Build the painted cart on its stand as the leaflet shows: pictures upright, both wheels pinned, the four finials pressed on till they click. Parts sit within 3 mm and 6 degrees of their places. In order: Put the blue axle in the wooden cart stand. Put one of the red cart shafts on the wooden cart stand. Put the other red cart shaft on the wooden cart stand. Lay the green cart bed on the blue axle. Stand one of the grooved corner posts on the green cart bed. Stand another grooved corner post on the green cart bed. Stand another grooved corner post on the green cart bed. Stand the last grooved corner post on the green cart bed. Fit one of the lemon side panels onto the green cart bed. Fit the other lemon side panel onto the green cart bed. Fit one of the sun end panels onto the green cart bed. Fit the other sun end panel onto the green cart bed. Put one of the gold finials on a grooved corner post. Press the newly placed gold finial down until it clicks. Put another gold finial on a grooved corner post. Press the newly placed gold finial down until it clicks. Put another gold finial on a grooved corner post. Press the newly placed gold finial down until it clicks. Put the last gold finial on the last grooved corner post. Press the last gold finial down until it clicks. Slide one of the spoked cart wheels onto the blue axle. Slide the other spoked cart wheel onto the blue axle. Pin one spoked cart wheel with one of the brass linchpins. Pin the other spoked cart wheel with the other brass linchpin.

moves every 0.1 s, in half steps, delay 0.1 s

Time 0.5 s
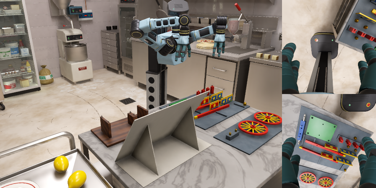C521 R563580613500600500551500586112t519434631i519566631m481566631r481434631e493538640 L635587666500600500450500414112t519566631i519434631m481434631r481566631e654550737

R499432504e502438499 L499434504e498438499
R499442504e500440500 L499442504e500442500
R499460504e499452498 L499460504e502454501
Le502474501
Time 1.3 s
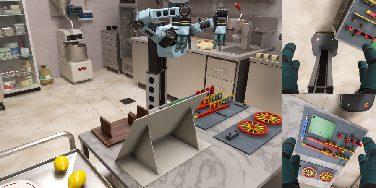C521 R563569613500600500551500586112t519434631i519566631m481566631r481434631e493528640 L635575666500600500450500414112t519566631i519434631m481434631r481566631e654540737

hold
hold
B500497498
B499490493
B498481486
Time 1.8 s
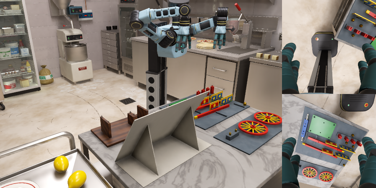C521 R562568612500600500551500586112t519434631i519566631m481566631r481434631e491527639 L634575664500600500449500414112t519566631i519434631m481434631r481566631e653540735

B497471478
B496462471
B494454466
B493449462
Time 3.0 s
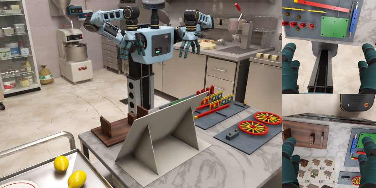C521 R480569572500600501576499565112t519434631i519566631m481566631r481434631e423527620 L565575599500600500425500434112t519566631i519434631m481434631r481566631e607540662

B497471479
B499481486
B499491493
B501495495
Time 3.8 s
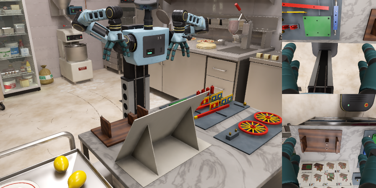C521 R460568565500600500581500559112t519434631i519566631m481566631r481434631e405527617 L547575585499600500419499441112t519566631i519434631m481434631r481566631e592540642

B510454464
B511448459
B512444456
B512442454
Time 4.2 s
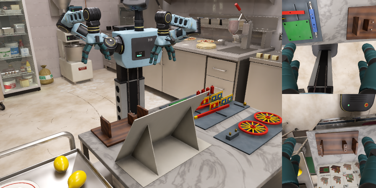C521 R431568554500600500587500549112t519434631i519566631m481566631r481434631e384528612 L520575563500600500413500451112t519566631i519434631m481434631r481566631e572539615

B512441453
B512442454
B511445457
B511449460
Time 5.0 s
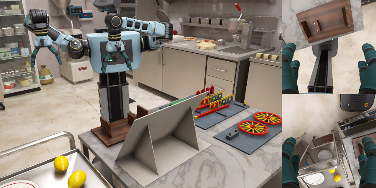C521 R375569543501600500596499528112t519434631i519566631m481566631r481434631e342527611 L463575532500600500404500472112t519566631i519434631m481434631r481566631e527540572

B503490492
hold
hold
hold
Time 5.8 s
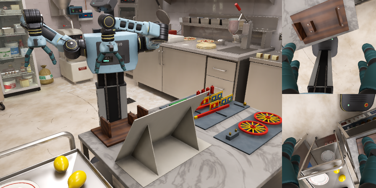C521 R371569543501600500596499527112t519434631i519566631m481566631r481434631e340527611 L460575531500600500404500473112t519566631i519434631m481434631r481566631e523540569

hold
Lt500507497i500493497m500500499r500500499
Lt500518491i500485493m500507502r500493502
Lt500525485i500485493m500516505r500484505
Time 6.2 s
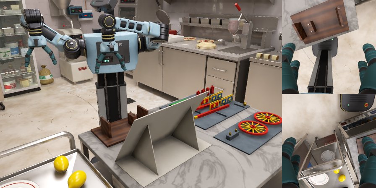C521 R372569543500600500596500527112t519434631i519566631m481566631r481434631e340527611 L460575531500600500404500473112t519573628i519429629m481435631r481565631e523540569

Li500486491m500516504r500484504
Li500488492m500516504r500484504
Li500491493m500516502r500484502
Li500492493m500516502r500484502
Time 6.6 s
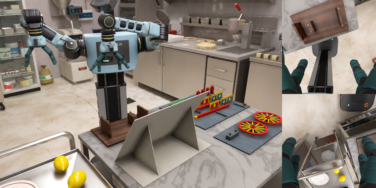C521 R372569543500600500596500527112t519434631i519566631m481566631r481434631e340527611 L460575531500600500404500473112t519592616i519413620m481453636r481547636e524540569

Lm500516501r500484501
Li500497497m500512500r500488500
Li500498497m500509499r500491499
Lm500506499r500494499
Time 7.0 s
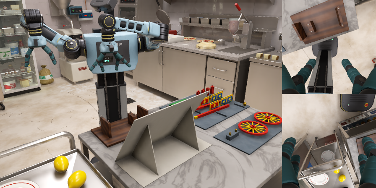C521 R372569543500600500596500527112t519434631i519566631m481566631r481434631e340527611 L460575531500600500404500473112t519592616i519408616m481469637r481532637e523540569

Li500500499m500505499r500495499
Lm500505498r500495498
Li500499500m500504498r500496498
Lm500504498r500496498
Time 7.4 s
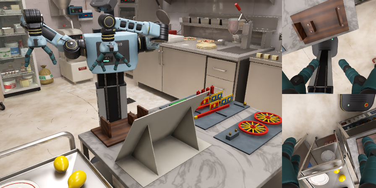C521 R372569543500600500596500527112t519434631i519566631m481566631r481434631e340527611 L460575531500600500404500473112t519592616i519409615m481474635r481526635e523540569

Lm500505498r500495498
L503498505m500505498r500495498
Lm500505498r500495498
Li500499499m500504498r500496498
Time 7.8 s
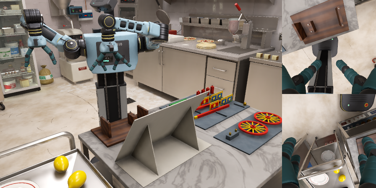C521 R372569543500600500596500527112t519434631i519566631m481566631r481434631e340527611 L460575531500600500404500473112t519592615i519408615m481479633r481521633e524539569

hold
hold
L526510512500492500500e526490510
L554522522501482498500e557490519
L586538534501466498500e588498528
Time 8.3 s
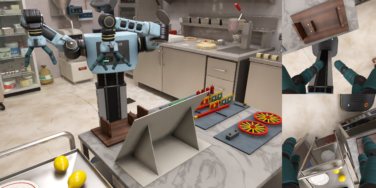C521 R371569543500600500596500527112t519434631i519566631m481566631r481434631e340527611 L461576532500600500404500471112t519592615i519407614m481482631r481518631e527539570

L608550543502454499500e606510538
L625562550503440497500
L635570552504432495500
L640572554504426495500
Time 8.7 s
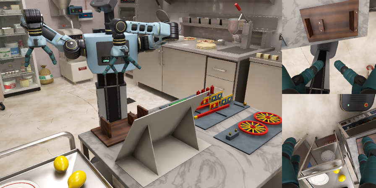C521 R372569543500600500596499527112t519434631i519566631m481566631r481434631e340528611 L478584537501600500414501449112t519592615i519407614m481482631r481518631e545541577

L642574557504422493500
L644576557502420492500
L644576557502418492500
L644576557502418492500
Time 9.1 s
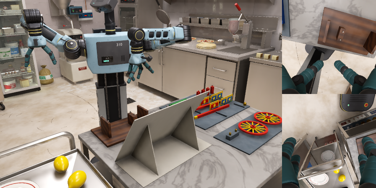C521 R372569543501600500596499527112t519434631i519566631m481566631r481434631e340528611 L500595545503600502442504418112t519592615i519407614m481482631r481518631e562546590

L642578557502418492500
L642578557501418490500e569540612
L642580557501418490500e556540613
L642580557499418489500e546546614
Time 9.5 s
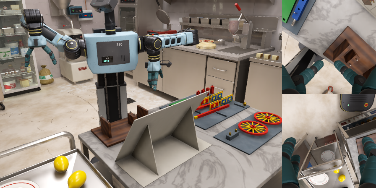C521 R372568543500600500596499527112t519434631i519566631m481566631r481434631e340528611 L522607553505600504483505402112t519592615i519407614m481482631r481518631e574553607

L640582556499420489500
L640584556499420489500
L637586553497422489500
L625592550497428489500
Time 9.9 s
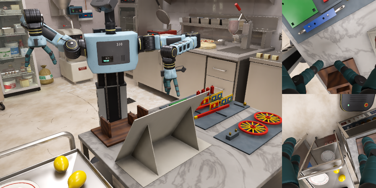C521 R372568543500600500596500527112t519434631i519566631m481566631r481434631e340527611 L543620561507600507525505403112t519592615i519407614m481482631r481518631e579560625

L608596543497436489500
L580598534499450489500
L551592524498462491500
L527566514
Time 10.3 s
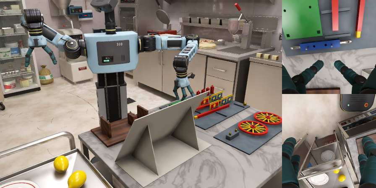C521 R372568543500600500596500527112t519434631i519566631m481566631r481434631e340527611 L559635567509599508556502417112t519592615i519407614m481482631r481518631e580564633

L512538508499488496500
hold
hold
hold
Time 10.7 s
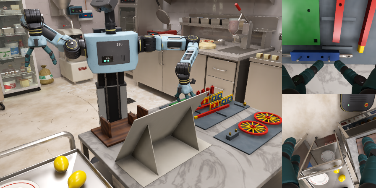C521 R372568543500600500596500527112t519434631i519566631m481566631r481434631e340527611 L561641568511599509562500421112t519592615i519407614m481482631r481518631e580565633

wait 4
L498498499
hold
hold
hold
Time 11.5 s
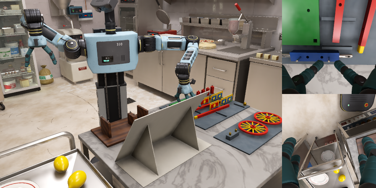C521 R372568543500600500596500527112t519434631i519566631m481566631r481434631e340527611 L561641568511599509562500421112t519592615i519407614m481482631r481518631e580565633

hold
L498516501
L496532501
L496538501
L498534501
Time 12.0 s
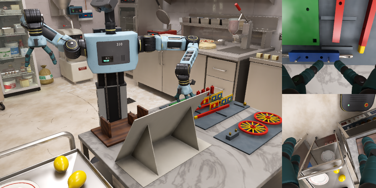C521 R372568543500600500596500527112t519434631i519566631m481566631r481434631e340527611 L561644568511599509562500421112t519592615i519407614m481482631r481518631e579566631

hold
hold
hold
hold
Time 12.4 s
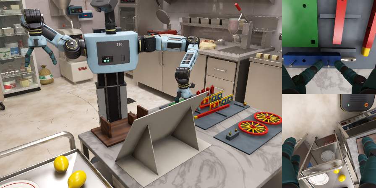C521 R372568543500600500596500527112t519434631i519566631m481566631r481434631e340527611 L561647568511599509562500421112t519592615i519407614m481482631r481518631e579567630

L499500502
hold
Lm500508500r500492500
Lm500511498r500489498
Lm500511498r500489498
Lm500510497r500490497
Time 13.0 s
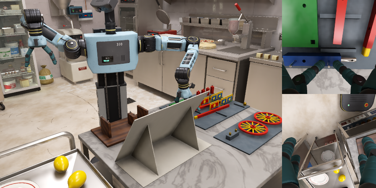C521 R372568543500600500596500527112t519434631i519566631m481566631r481434631e340527611 L561648568511599509562500421112t519592615i519407614m481489631r481511631e579567630

Lm500507498r500491497
Lm500512495r500487495
Lm500514493r500486493
hold
hold
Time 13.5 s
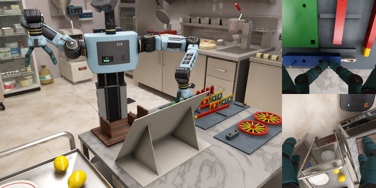C521 R372568543500600500596500527112t519434631i519566631m481566631r481434631e340527611 L561648568511599509562500421112t519592615i519407614m481492630r481508630e579567630

hold
L499488502
L499476502
L499456502
L499446502
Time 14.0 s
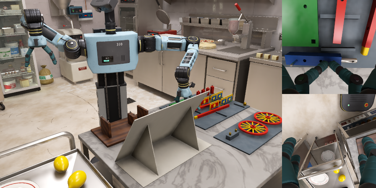C521 R372568543500600500596500527112t519434631i519566631m481566631r481434631e340527611 L561645568511599509562500421112t519592615i519407614m481492630r481508630e579566631

L499454502
L499470502
hold
hold
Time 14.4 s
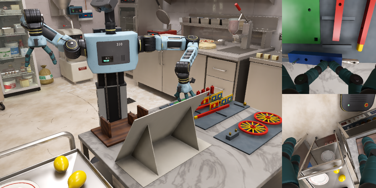C521 R372568543500600500596500527112t519434631i519566631m481566631r481434631e340527611 L561639568511599509562500421112t519592615i519407614m481492630r481507630e580565633

hold
hold
L499468502
L496436499
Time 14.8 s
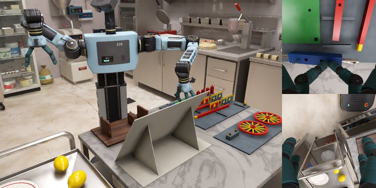C521 R372568543500600500596500527112t519434631i519566631m481566631r481434631e340527611 L561638568511599509562500421112t519592615i519407614m481492630r481507630e580565633

L477406487501500502500
L447394474503502503500e497472460
L412402453505502504500e495462419
L381416436507502504500
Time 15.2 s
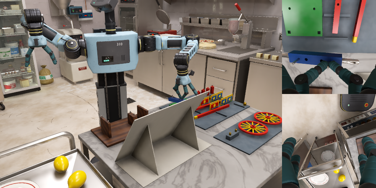C521 R372568543500600500596500527112t519434631i519566631m481566631r481434631e340527611 L555623564510599509561501421112t519592615i519407614m481491630r481507630e579562629

L360434423509502505500
L348444415508504507500
L340458413508504507500
L338468412508504509500
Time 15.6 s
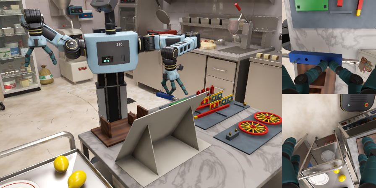C521 R372569543500600500596500527112t519434631i519566631m481566631r481434631e340528611 L533614552508599514560506420112t519592615i519407614m481492630r481507630e574556606

L336484414508504509500
L336500412506502508500e391492361
L345520419506502508500
L360538425504502507500
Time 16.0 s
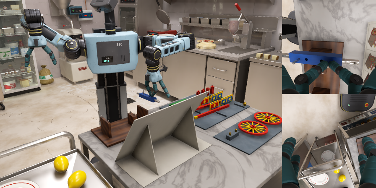C521 R372569543500600500596500527112t519434631i519566631m481566631r481434631e340528611 L508613538505598519558512420112t519592615i519407614m481491630r481507630e558554583

L395560446
L431574465501502504500
L463562483
hold
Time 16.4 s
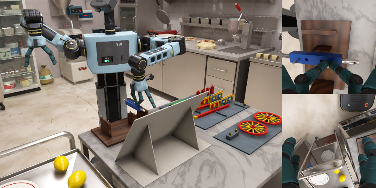C521 R372569543500600500596500527112t519434631i519566631m481566631r481434631e340528611 L495622531503598521557515419112t519592615i519407614m481491630r481507630e546559574

hold
hold
hold
hold
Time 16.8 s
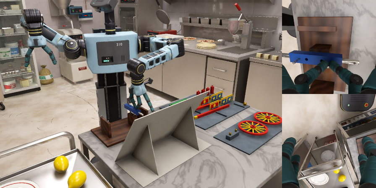C521 R372569543500600500596500527112t519434631i519566631m481566631r481434631e340528611 L494624530503598520557515419112t519592615i519407614m481491630r481507630e545560573

hold
hold
L503500503
hold
L503500503
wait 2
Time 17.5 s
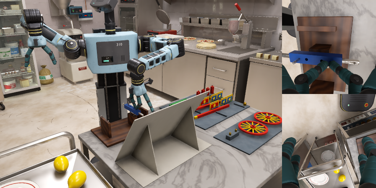C521 R372569543500600500596500527112t519434631i519566631m481566631r481434631e340528611 L494625530503598520557515419112t519592615i519407614m481491630r481507630e546560573

L501504502501500502500
L501508502505500504500
hold
hold
hold
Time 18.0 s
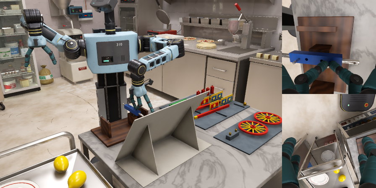C521 R372569543500600500596500527112t519434631i519566631m481566631r481434631e340528611 L494626530502598522557517420112t519592615i519407614m481491630r481507630e545561573

hold
L499500504
L499502504
hold
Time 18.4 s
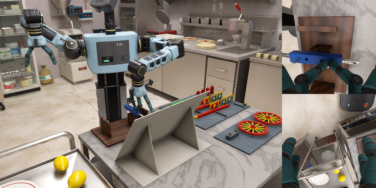C521 R372569543500600500596500527112t519434631i519566631m481566631r481434631e340528611 L494626530501597522557517420112t519592615i519407614m481491630r481507630e545561573

L501504502
L501504502
L501506502
hold
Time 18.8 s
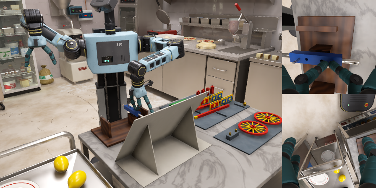C521 R372569543500600500596500527112t519434631i519566631m481566631r481434631e340528611 L494627530501597522557517420112t519592615i519407614m481491630r481507630e545562573

hold
hold
hold
L501506502
L501514502
